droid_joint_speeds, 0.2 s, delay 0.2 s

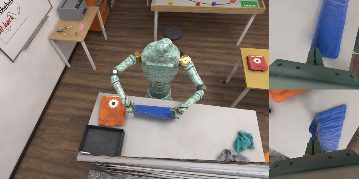R joints 109 39 -124 84 -73 56 103, 557 -193 147, 8 38 -92, -100 0 -9, 3. L joints 67 40 -59 88 111 -97 -21, 545 187 147, 8 -37 -93, -100 -2 -8, 3. Torso joints 341. Base. Camera 1257 91 1766, -50 -18 -85, -19 98 -9

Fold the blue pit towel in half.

[-0.17, 0.40, 0.14, 0.68, -1.05, -0.32, 0.88, 1.00, -0.39, 0.31, 0.07, 0.66, -0.57, 0.43, 0.08, 0.95, 0.000, 0.000, 0.000, 0.00]
